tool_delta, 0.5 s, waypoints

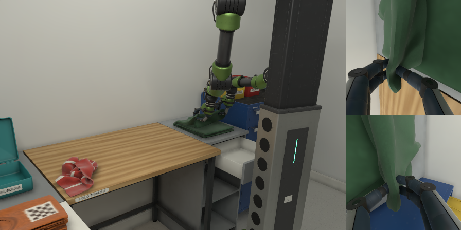R 326 573 2083, -44 71 55, -45 -70 55, 4, tips 0 -26 143, 12 -5 144, -12 -6 144. L 180 597 1945, -44 72 54, 45 70 -56, 2, tips 0 -7 141, 12 -27 146, -12 -26 146. Base. Camera 1497, 1 28 96, 100 -3 0

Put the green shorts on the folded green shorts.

R500451496498500500496t500517494i500489493m500489493 L500547498502500501498t500487492i500517495m500514496 B500500500
